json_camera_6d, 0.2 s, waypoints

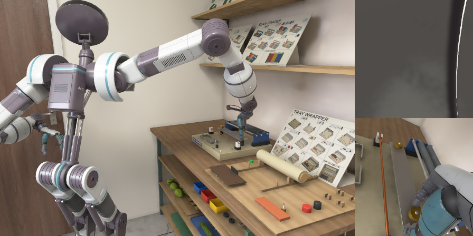R 378 99 1499, 2 97 24, 22 -24 95, 23, tips 21 29 153, 23 89 155, 9 55 93. L -762 203 1564, 19 96 -21, -98 21 7, 93, tips 21 -1 153, 30 -115 154, 6 -115 154. Base. Camera 1397, -2 -97 -24
{"right": {"position": [0.378, 0.099, 1.499], "rotation": [-0.975, -0.035, 0.219, 0.221, -0.235, 0.946], "gripper": 0.023, "thumb": [0.021, 0.029, 0.153], "index": [0.023, 0.089, 0.155], "middle": [0.009, 0.055, 0.093]}, "left": {"position": [-0.762, 0.203, 1.564], "rotation": [-0.110, -0.187, -0.976, -0.976, 0.205, 0.071], "gripper": 0.093, "thumb": [0.021, -0.001, 0.153], "index": [0.030, -0.115, 0.154], "middle": [0.006, -0.115, 0.154]}, "base": [0.000, 0.000, 0.000]}

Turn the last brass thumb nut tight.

{"right": {"position": [0.398, 0.106, 1.472], "rotation": [-0.974, -0.034, 0.224, 0.226, -0.238, 0.945], "gripper": 0.023, "thumb": [0.022, 0.029, 0.153], "index": [0.022, 0.089, 0.154], "middle": [0.009, 0.054, 0.092]}, "left": {"position": [-0.761, 0.203, 1.564], "rotation": [-0.109, -0.186, -0.976, -0.976, 0.205, 0.070], "gripper": 0.092, "thumb": [0.022, -0.002, 0.153], "index": [0.030, -0.115, 0.154], "middle": [0.006, -0.115, 0.154]}, "base": [0.000, 0.000, -0.001]}
